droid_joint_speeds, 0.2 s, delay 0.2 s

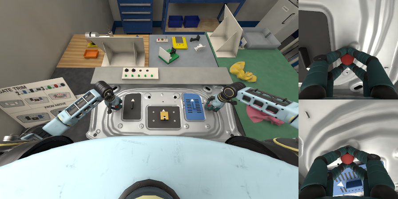R joints 27 78 -62 100 71 -60 -140, 367 -415 -5, -1 0 -100, -96 27 1, 0, tips 19 -10 130, 19 6 130, -19 6 130, -19 -6 130. L joints 9 42 -37 110 -141 90 133, 371 225 -6, 0 0 -100, -5 100 1, 0, tips 19 4 130, 19 -10 130, -19 -6 131, -19 5 130. Torso joints 917. Base. Head 0 64. Camera 115 -1 635, 43 0 -90, 0 -100 0

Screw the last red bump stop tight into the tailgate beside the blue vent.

[-0.11, -0.01, 0.12, 0.01, -0.03, -0.02, 2.06, 1.00, 0.000, 0.000, 0.000, 0.000, 0.000, 0.000, 0.000, 0.000, 0.000, 0.000, 0.000, 0.000, 0.32, 0.19, -0.40, -0.02, 0.21, -0.16, -1.90, 1.00, 0.000, 0.000, 0.000, 0.000, 0.005, -0.002, 0.000, 0.000, 0.000, 0.000, 0.000, 0.000, 0.000, 0.000, 0.000, 0.00, 0.00, 0.00]
